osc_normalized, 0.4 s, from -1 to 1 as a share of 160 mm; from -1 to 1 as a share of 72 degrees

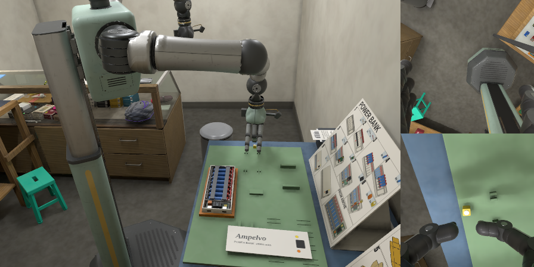R 543 -140 55, 0 0 -100, -56 -83 0, 19, tips 0 -19 129, 23 102 130, 0 17 130, -23 102 129. L 414 299 302, 0 0 -100, 0 -100 0, 126, tips 0 76 145, 23 -74 147, 0 -74 147, -23 -74 147. Base. Camera 0 -1123 735, 26 83 -50, 94 -34 -7

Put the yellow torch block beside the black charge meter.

[-0.012, 0.004, -0.183, 0.000, 0.000, -0.014, 0.70, 0.000, 0.000, 0.000, 0.000, 0.000, 0.000, 0.000, 0.000, 0.000, 0.000, 0.000, 0.000, 0.000, 0.000, 0.000, 0.000, 0.000, 0.000, -1.00, 0.000, 0.000, 0.000, 0.000, 0.000, 0.000, 0.000, 0.000, 0.000, 0.000, 0.000, 0.000, 0.000, 0.000, 0.000]
